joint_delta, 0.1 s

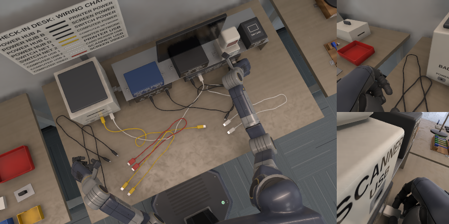R joints 45 39 -48 67 -11 -72 98, 596 -464 777, 40 -1 -92, 5 -100 3, 4, tips 15 34 107, 18 61 109, 7 45 63, -10 43 56, -22 42 51. L joints 2 6 23 120 2 -81 36, 456 330 874, 38 -29 -88, -61 -79 0, 13, tips 17 -27 107, 17 -67 108, 7 -43 74, -10 -40 66, -22 -39 59. Torso joints 538. Base. Camera 302 36 1996, 17 -8 -98, -42 -91 0

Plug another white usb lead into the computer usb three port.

R489512502493506504501496t506525482i507473480m500500500r500500500l501499501 L500501500497500501499501t500500500i499499500m500500500r500500500l500501500 B500500500
